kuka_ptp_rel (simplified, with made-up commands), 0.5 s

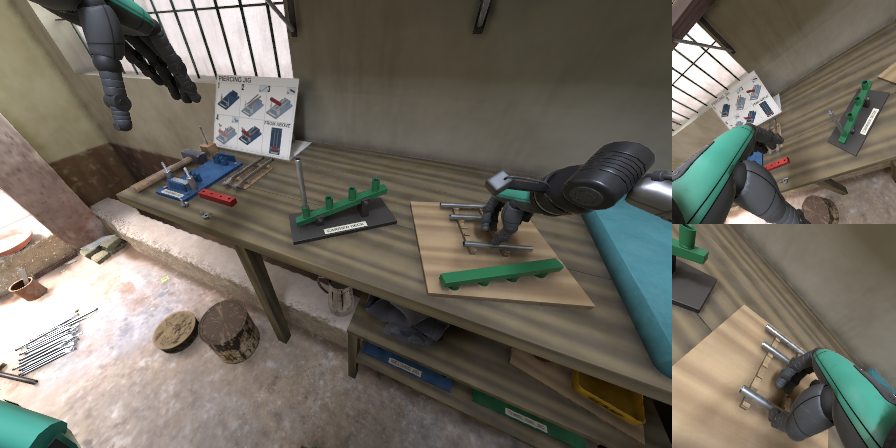R joints 85 60 -74 110 56 -69 49, 571 -217 912, 1 0 -100, 100 6 1, 25, tips 15 27 124, 24 66 125, 7 67 125, -10 40 66, -21 39 59. L joints 129 76 -74 113 91 -98 37, 439 311 1181, 0 0 -100, -100 0 0, 96, tips 15 12 123, 21 -106 124, 4 -106 125, -13 -107 122, -28 -104 102. Torso joints 204. Base. Camera 164 19 1258, 73 18 -66, 20 -98 -4

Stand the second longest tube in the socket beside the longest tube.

R: PTP_REL {A1 0.68, A2 0.87, A3 -2.68, A4 0.51, A5 -0.58, A6 1.90, A7 1.06}
R: GRIP(24.7)
L: PTP_REL {A1 -0.07, A2 0.02, A3 -0.05, A4 0.04, A5 -0.03, A6 0.07, A7 0.01}
